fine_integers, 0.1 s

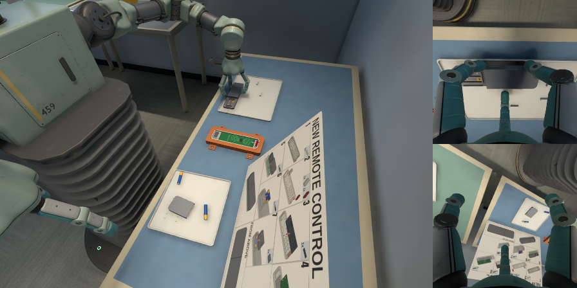R 374 -253 293, 0 0 -100, 0 100 0, 142, tips 0 -82 147, 71 41 147, -71 41 147. L 362 515 32, 0 0 -100, -55 83 0, 76, tips 0 47 147, 40 -23 146, -40 -23 146. Base. Camera 647 -253 598, -30 59 -75, 92 39 -6
37391,-25309,29318,6,-31393,-3,14210,0,-8183,14667,7070,4081,14674,-7070,4080,14674,36221,51476,3240,9099,-30048,1,7615,0,4657,14683,3954,-2279,14643,-3992,-2288,14632,0,0,0

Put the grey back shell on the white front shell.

37375,-25306,29323,6,-31394,-4,14210,0,-8180,14669,7068,4079,14675,-7068,4078,14675,36165,51480,2597,9111,-30048,-7,7629,0,4689,14610,3992,-2289,14647,-3999,-2279,14640,5,-18,-3
